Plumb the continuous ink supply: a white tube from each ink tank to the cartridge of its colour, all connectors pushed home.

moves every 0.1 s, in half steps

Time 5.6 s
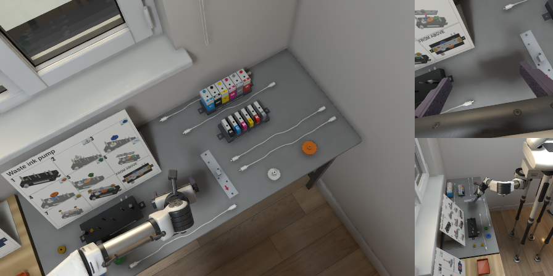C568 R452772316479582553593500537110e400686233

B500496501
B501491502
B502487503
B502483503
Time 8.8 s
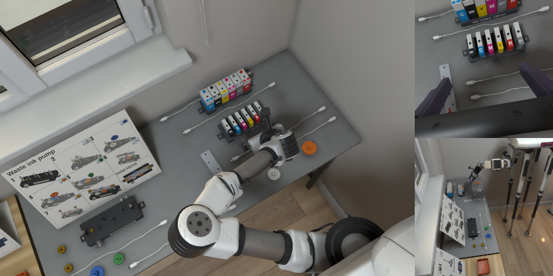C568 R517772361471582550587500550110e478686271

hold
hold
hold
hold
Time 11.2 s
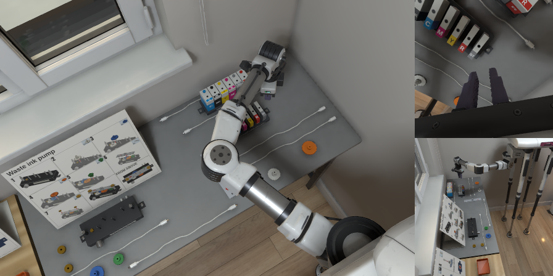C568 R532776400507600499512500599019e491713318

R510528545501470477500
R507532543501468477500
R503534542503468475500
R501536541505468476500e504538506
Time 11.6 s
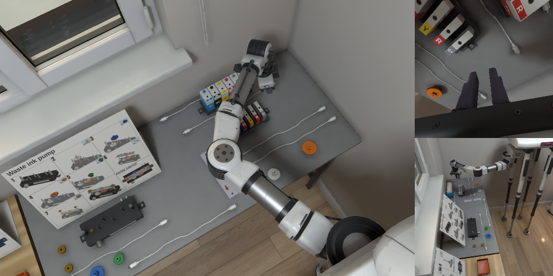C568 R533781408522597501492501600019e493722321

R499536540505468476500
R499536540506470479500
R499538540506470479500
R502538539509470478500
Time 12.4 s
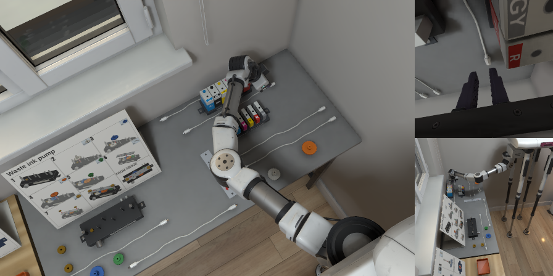C568 R533797425546585525451501587019e495739321

R505512509
hold
hold
hold
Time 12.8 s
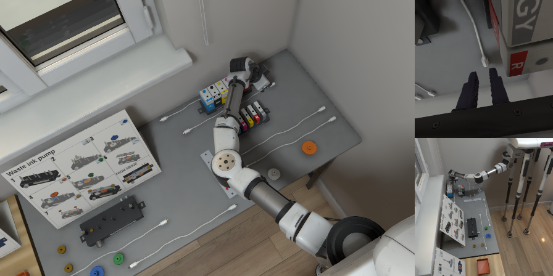C568 R534799426546585527449500586019e496740321

R502506501500500500513
R506514502e504498501
R512524503499500504500
R515530506498500506500
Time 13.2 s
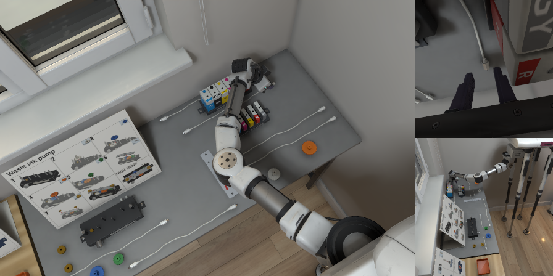C568 R536802427545586526449500586032e497740322

R519540507498500506500
R518542509499500504500
R519536507
R513528505
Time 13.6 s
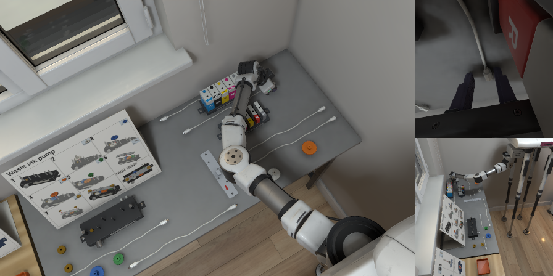C568 R539810428543587525449500586032e501744325

R509518506
R505512504
R505514504500500500468
hold
hold
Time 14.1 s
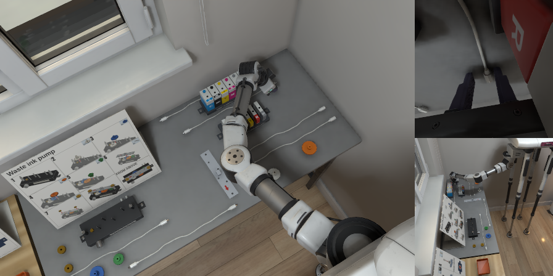C568 R540811428543587525449500586032e502744326

hold
hold
hold
hold
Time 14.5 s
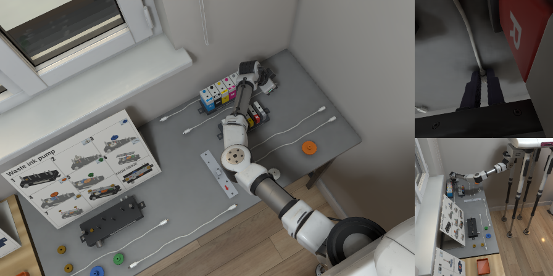C568 R540811429543587525449500586011e502744326

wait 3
R504506501499502502500
R501496498498504506500
R491476490496508509500
R479454477494512510500e482458497
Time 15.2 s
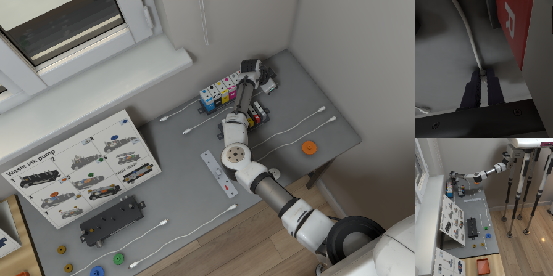C568 R540809428541589523452500588011e502742327

R461438461493516512500e469448486
R450432448492518514500e460446471
R442432439492518516500e456444464
R442432434491518518500
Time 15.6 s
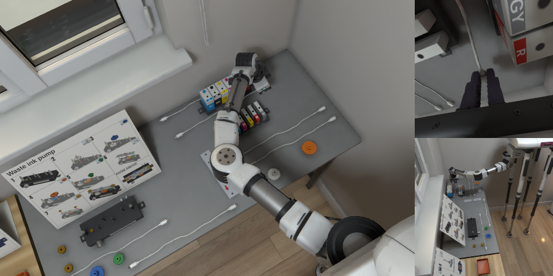C568 R530795418533593514463499593011e494731321

R441432432493518519500
R439430431493518517500
R438430433493520517500
R440430434495520517500e470438452
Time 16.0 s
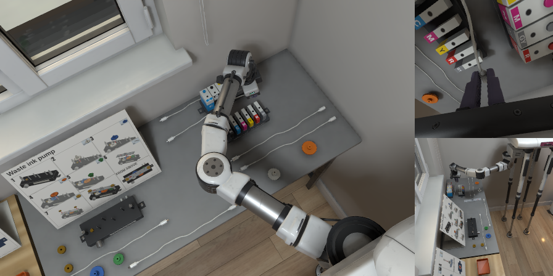C568 R517781403522597506476499597011e486720311

R440432434495518517500
R441432432495518517500
R443430432497518518500
R441430432497518518500e481444439
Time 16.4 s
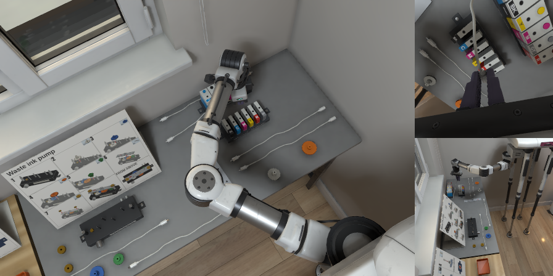C568 R505767389509600502489499599011e480708299

R441430432497518518500e485442438
R443432432497518518500e488446433
R442432434500518517500
R443432432500518517500
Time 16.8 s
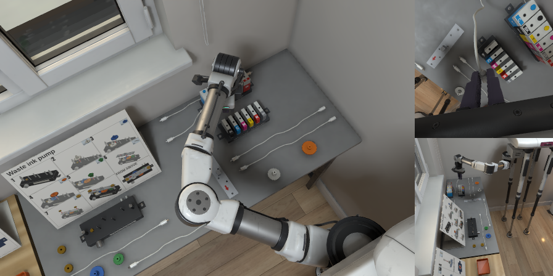C568 R495754376497600501501499600011e477697285

R443432432502518518500
R443432432502518518500e500458423
R443434432502518518500e505458420
R445434433502518518500
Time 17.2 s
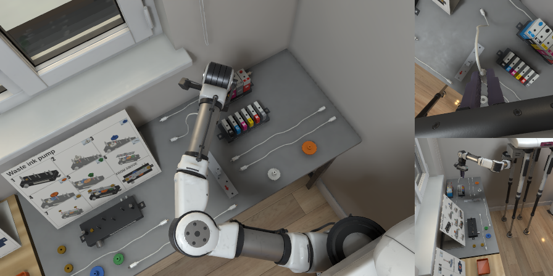C568 R481738360483598505517498599011e477689268

R443434432503518519500
R443434431503518519500
R443438432504518517500e514484415
R444450435504516517500e515492418
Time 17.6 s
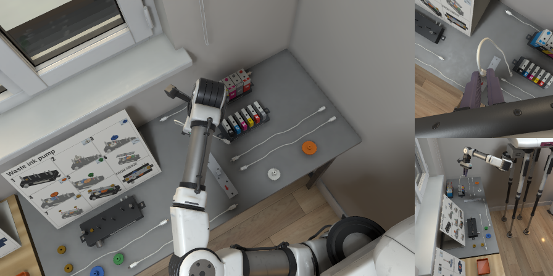C568 R469724345471595511530498595011e480684250

R442476441506516517500e512510421
R440508451506518517500e508528424
R444540463506518517500e503544432
R454562475509518516500e501554442
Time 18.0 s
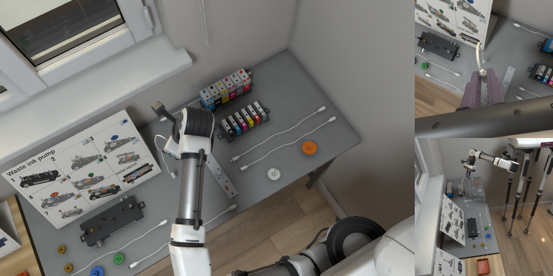C568 R457724334461590520542499591011e482690234

R479570498509518516500e498552456
R505570519509518516500e495544481
R535566542511518517500e490534505
R556562559511518515500e483532521
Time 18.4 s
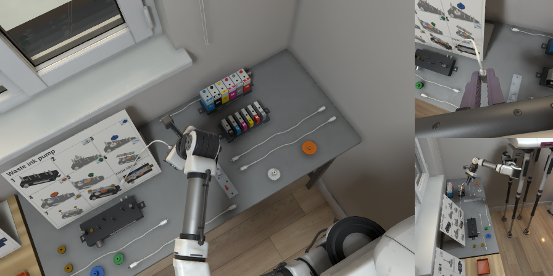C568 R457739338453583531554499584011e481699229

R568560568511518515500e479528537
R568560568512518513500
R569560566512518513500
R569560566512518513500e478542556
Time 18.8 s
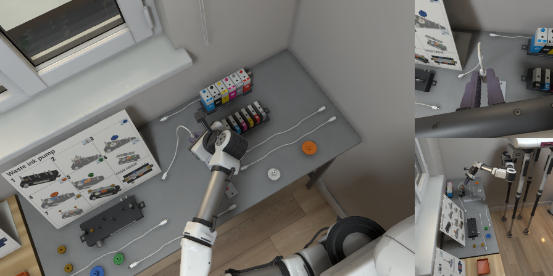C568 R471752352450575544565498576011e476706239

R571560566514520514500e482540562
R569560566514520514500
R567560565515518512500
R569562566515518512500
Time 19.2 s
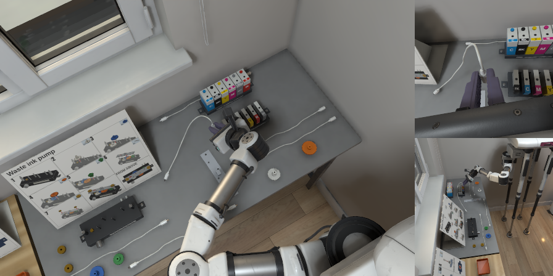C568 R484763364450566556574499568011e472717253

R569562566515518512500e497556574
R567560565515518512500
R564560562515518510500
R558558555514516508500e512562556
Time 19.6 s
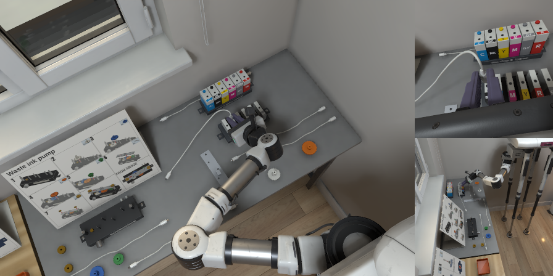C568 R498776378453555569582499558011e472731268

R545550544510514506500
R530542533507510505500
R514528518
R504516506502502501500
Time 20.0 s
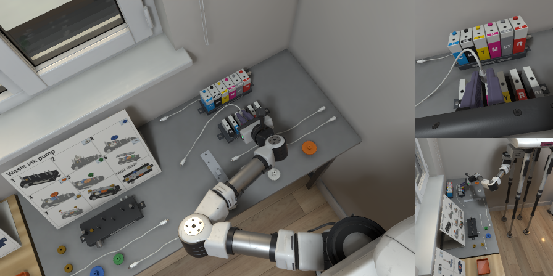C568 R507786387457548576586498550011e475739275

R499506502
hold
R500500500
hold
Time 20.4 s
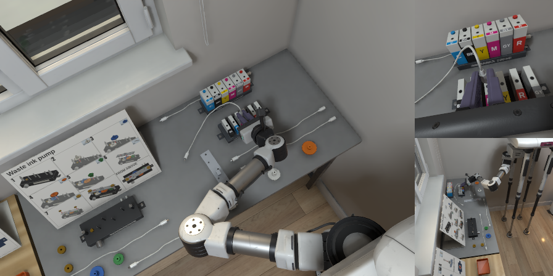C568 R507787388457547577587498550011e475740275

hold
hold
hold
hold
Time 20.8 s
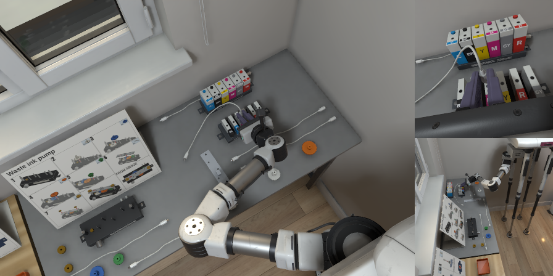C568 R507787388457547577587498550011e475740275

hold
hold
hold
hold
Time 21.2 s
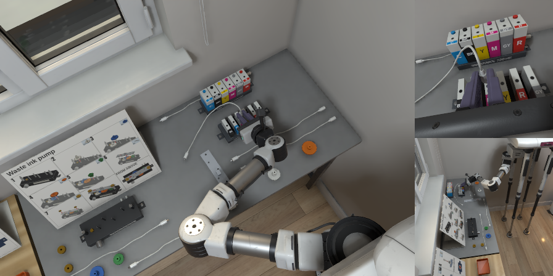C568 R507787388457548577587498550011e475740275

hold
hold
hold
hold
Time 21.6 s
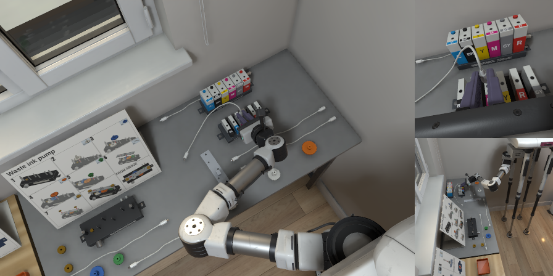C568 R507787388457548577587498550011e475740275

hold
hold
hold
hold
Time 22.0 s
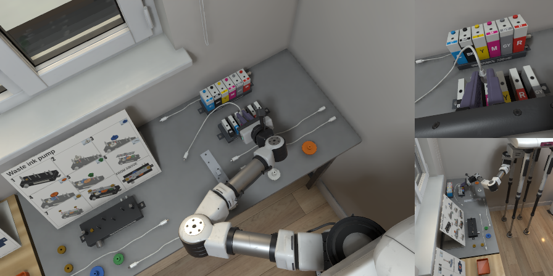C568 R507787388457548577587498550011e475740275

hold
R500494500
R496486500
R481474499e494476489
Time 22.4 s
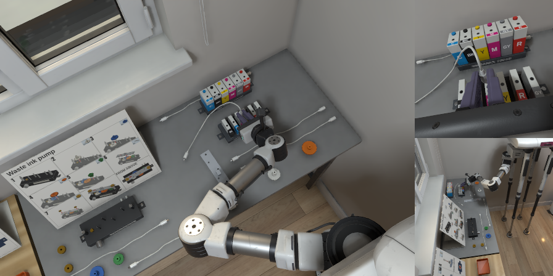C568 R506786388457547577587498550011e475739275

R463466496e490462477
R438462493e488454459
R418460489e490452444
R404462488e492448439
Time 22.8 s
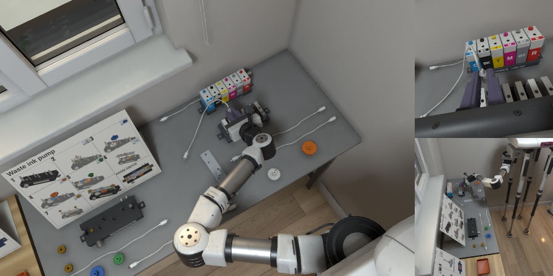C568 R494778386457547577587498550011e472730267

R397462488e496446440
R396464487
R396464487
R396466487e505454461
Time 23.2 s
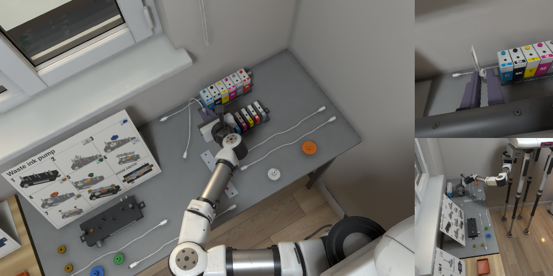C568 R472771383457547577587498550011e472720255

R396464487e505444470
R396462487
R397462488
R400466487
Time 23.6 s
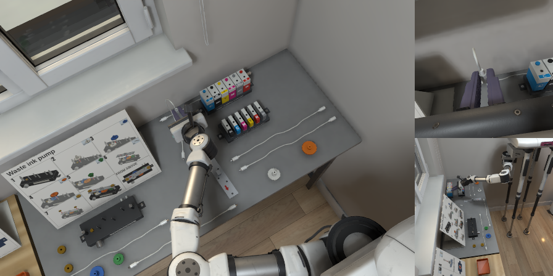C568 R450763381457547577587498550011e473709249

R408466488e509446499
R435476485e509456499
R474490483e506480491
R523508479498498499500e502512479
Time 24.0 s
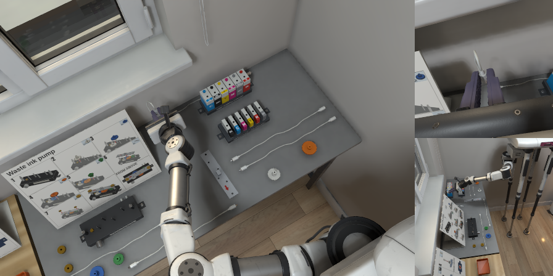C568 R437758378457547577587498550011e475701248

R564520478e499532470
R590530478e498548471
R599532479e498550471
R603534478e499550480
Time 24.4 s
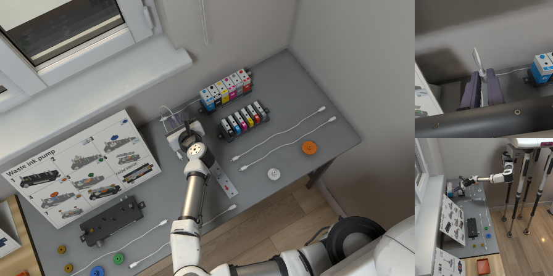C568 R451762373457548576586498550011e475709241

R603534478e499546487
R604534483e497548497
R601534488
R597534506e492552536
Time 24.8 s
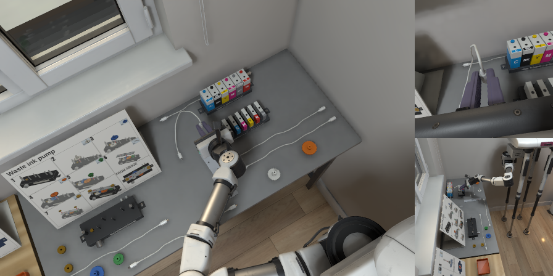C568 R473769369456548576586498550011e474720241

R592536523e491556561
R588538543e491556584
R584538554e497556602
R577538560e502552604
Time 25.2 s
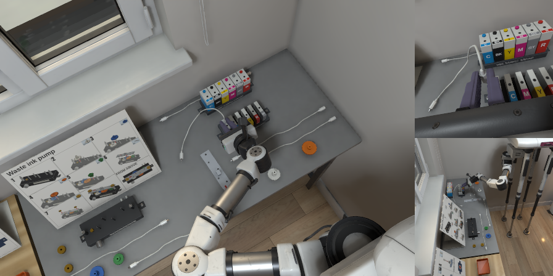C568 R494778377457548576586498550011e473732257

R571538556e510552594
R554536543e514542574
R538530530
R519520518
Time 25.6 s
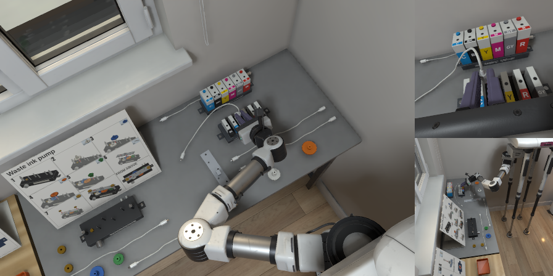C568 R506785387456548576586498551011e475741273

R505512509
R499506502
hold
hold
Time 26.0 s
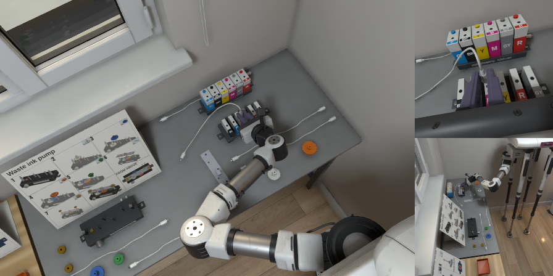C568 R507787388457548576586498550011e475742275

hold
R500500500501500503500
hold
R500500500500500500500
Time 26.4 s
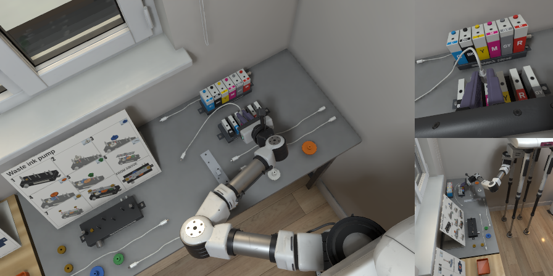C568 R507787388456547576586499550011e475743275

hold
R500500500
hold
hold
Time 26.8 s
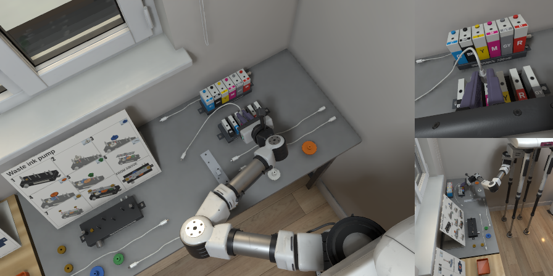C568 R507787388456548576586499550011e475743275

hold
hold
hold
hold
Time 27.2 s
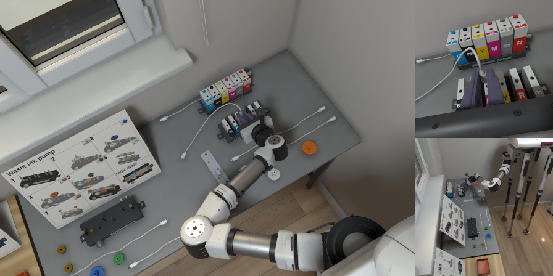C568 R507787388456548576586499550011e475743275

hold
hold
hold
hold
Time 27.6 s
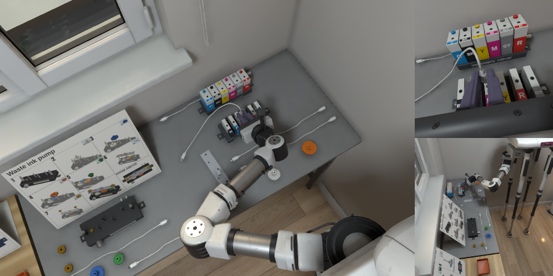C568 R507787388456548576586499550011e475743275

hold
hold
hold
hold
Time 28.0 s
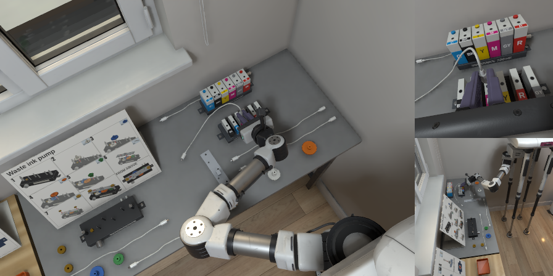C568 R507787388456548576586499550011e475743275

hold
hold
hold
R499510502
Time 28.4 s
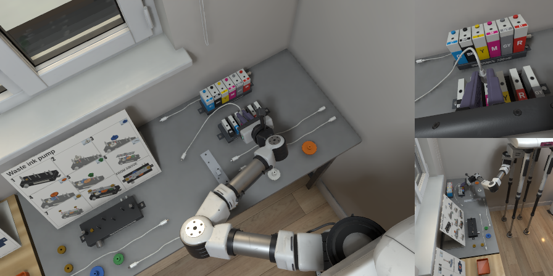C568 R507787388456548576586499550011e475743275

R499520502
R499524502502502501500
R497520501
R498516499500500500500
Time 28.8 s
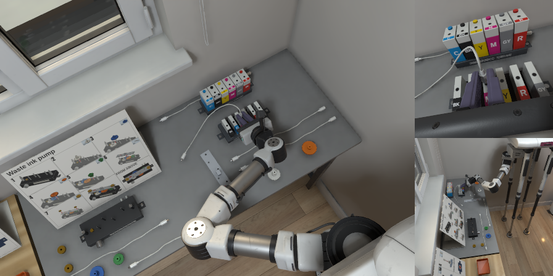C568 R506791388457547577587499550011e476745274

R501516498e500500504
R502516501e500502504
R503520499496500499500
R501524498
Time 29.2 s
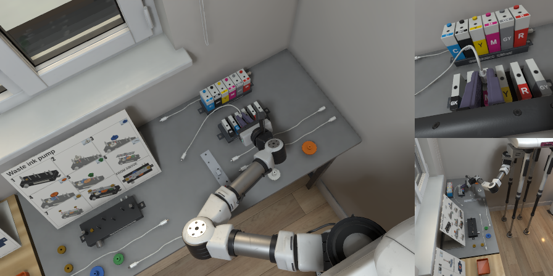C568 R506793388456546577586499550011e476746275

R501526498
R501524498495500496500
R501516498
R501510498496500499500
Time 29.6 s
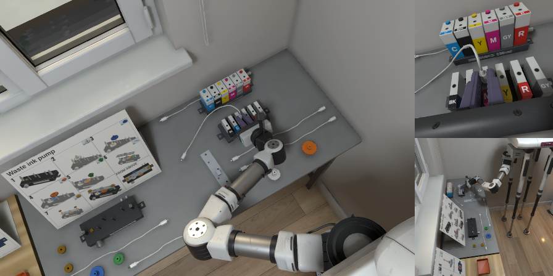C568 R506795388456546577586498550011e477747274

R502504501
R502502501
hold
hold
R501502498500500500510
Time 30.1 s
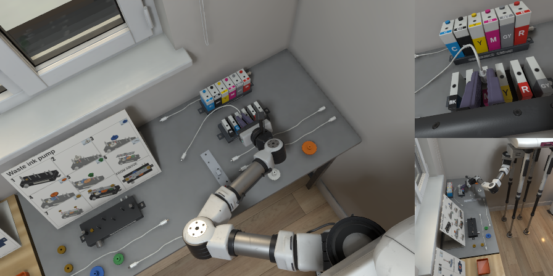C568 R506795388456547576586499550011e477747275

R501502498500500500508
hold
hold
hold
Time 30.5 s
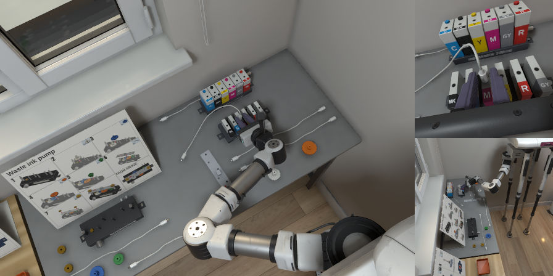C568 R506795388456547577586499550021e477747274

hold
R501498498
R504494495
R508488486
